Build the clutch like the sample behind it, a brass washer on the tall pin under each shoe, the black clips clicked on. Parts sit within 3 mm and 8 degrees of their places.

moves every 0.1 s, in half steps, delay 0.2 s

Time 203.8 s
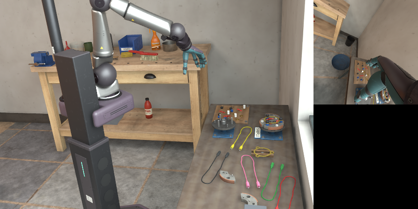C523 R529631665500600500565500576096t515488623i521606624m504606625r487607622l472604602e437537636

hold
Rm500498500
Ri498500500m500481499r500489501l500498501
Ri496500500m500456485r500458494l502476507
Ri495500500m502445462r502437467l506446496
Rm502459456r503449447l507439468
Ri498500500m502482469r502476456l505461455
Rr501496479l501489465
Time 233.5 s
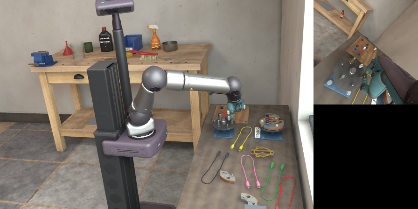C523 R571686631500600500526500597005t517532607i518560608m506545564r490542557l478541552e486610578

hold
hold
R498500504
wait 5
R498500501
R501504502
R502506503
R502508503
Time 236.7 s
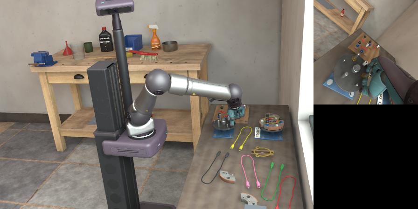C523 R571694631500600500526500597012t517528606i517566608m506544573r490540565l479539558e489613577

R499392506500492500500t501511495i502489495m500500499r500500499l500500499
R499370513500486500500t500498501i500501501m500500501r500500501l500500501
R499364530500482500500i500503502
R501372553500478500500i499506503
R505408587500478500500
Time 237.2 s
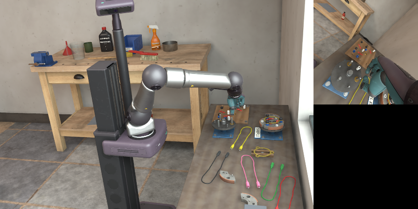C523 R571678632500600500523500597000t518536604i519558605m506544573r490540565l478539559e486608580

R508448619501478502500
R509480641501478502500
R509496648500478500500
R510516645500480500500
R508538636502480499500e585524540
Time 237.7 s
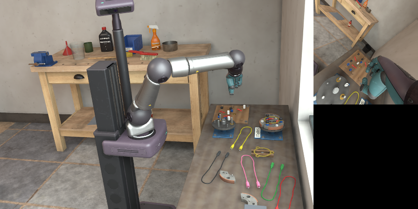C523 R573661649500600500508500600008t518531606i518564608m506544574r490540566l478539560e493605588

R507574613502480499500e584538529
R504604585502478499500
R502628555502478499500
R500636534502480499500
R498628518502486499500
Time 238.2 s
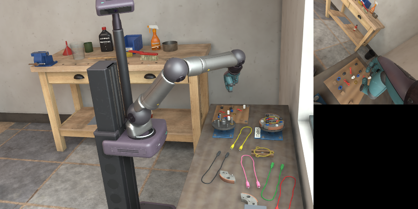C523 R575671675500600500493500600008t518531606i518564608m506544574r490540566l478539560e509610596

R497608510499490498500
R496570505
R497538502
R497514500502500499500
hold
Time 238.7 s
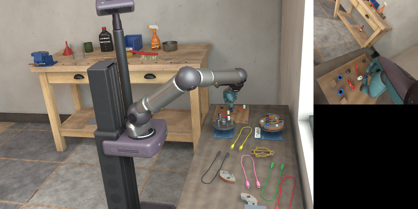C523 R575693679500600500484500599008t518531606i518564608m506544574r490540566l478539560e519620596

hold
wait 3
R497496500
hold
R498496497
hold
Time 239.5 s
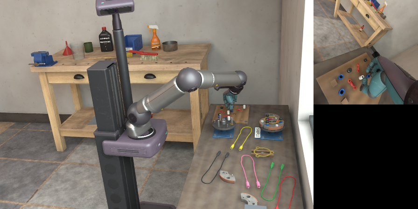C523 R575697680500600501483499599008t518531606i518564608m506544574r490540566l478539560e520621596

hold
R497498500
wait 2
R497516500
R498530501498500501500
R498536501
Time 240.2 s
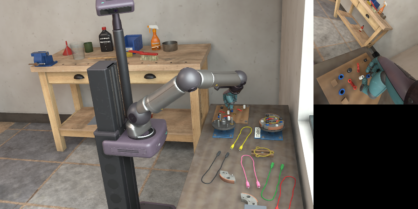C523 R575696679500600501483499599008t518531606i518564608m506544574r490540566l478539560e520621596

R497530500t500505500i500495500
R497520500
hold
R497504500i501495500
Rt500497500i500499500
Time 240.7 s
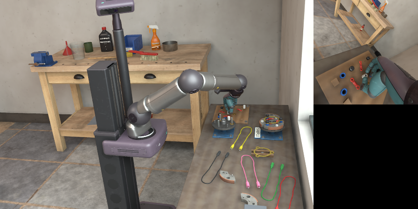C523 R575702680499600500483500599003t518534606i518560608m506544574r490540566l478539560e522623596

Rt500499499i500497498m500500498r500500498l501500498
Rt500502498i500497498m500500497r500500497l501500497
Ri501496498m500500497
Rt501504499m500500497r500500497l501500497
Ri501496499m500500497r500500497
